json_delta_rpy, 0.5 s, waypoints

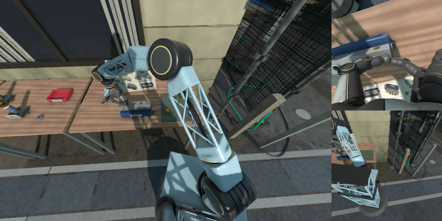R 451 691 957, -1 -1 -100, 1 100 -1, 19, tips 0 -22 158, 30 125 157, 0 20 160, -30 122 159. Base. Camera 11 220 1626, 56 13 -82, 23 -97 0

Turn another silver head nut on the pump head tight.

{"arm": {"position": {"x": -2.7, "y": -0.3, "z": -0.1}, "rotation": {"roll": 0.4, "pitch": -0.1, "yaw": 53.7}, "thumb": {"thumb_x": 0.0, "thumb_y": 0.1, "thumb_z": -0.1}, "index": {"index_x": 0.0, "index_y": -0.1, "index_z": 0.1}, "middle": {"middle_x": 0.0, "middle_y": -0.1, "middle_z": 0.1}, "ring": {"ring_x": 0.0, "ring_y": 3.3, "ring_z": -3.2}}}
